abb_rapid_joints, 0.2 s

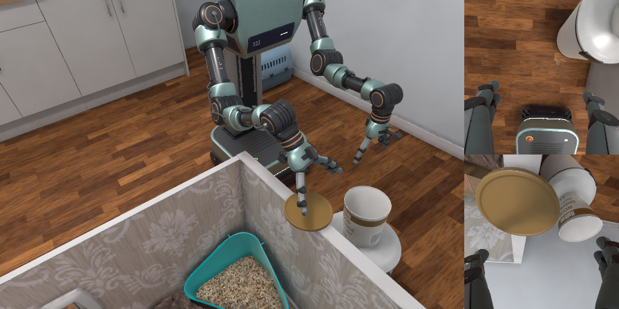R joints 37 15 83 25 -83 -107, 707 -301 645, 59 17 -79, -29 96 -1, 126, tips 0 -89 136, 12 88 138, -12 88 138. L joints 43 -19 54 -14 -99 101, 609 64 510, 0 0 -100, 0 -100 0, 126, tips 0 75 145, 12 -74 147, -12 -74 147. Torso joints 380. Camera 1055 -756 1277, -65 36 -66, 55 83 -9
T_ROB_R: MoveAbsJ [36.7,15.3,83.1,25.4,-83.4,-107.1], vmax, fine, tool0;
T_ROB_R: g_MoveTo 126.1;
T_ROB_R: Set_thumb [0.0,-88.8,136.4];
T_ROB_R: Set_index [11.5,87.9,137.9];
T_ROB_R: Set_middle [-11.5,87.7,138.0];
T_ROB_L: MoveAbsJ [42.9,-19.2,54.4,-14.1,-98.6,101.2], vmax, fine, tool0;
T_ROB_L: g_MoveTo 126.1;
T_ROB_L: Set_thumb [0.0,75.2,145.4];
T_ROB_L: Set_index [11.5,-74.1,146.5];
T_ROB_L: Set_middle [-11.5,-74.1,146.5];
Set_torso [379.8];

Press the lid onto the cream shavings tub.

T_ROB_R: MoveAbsJ [39.1,18.0,80.1,26.4,-87.6,-107.2], vmax, fine, tool0;
T_ROB_R: Set_thumb [0.0,-88.7,136.5];
T_ROB_R: Set_index [11.5,88.1,137.7];
T_ROB_R: Set_middle [-11.5,87.8,137.9];
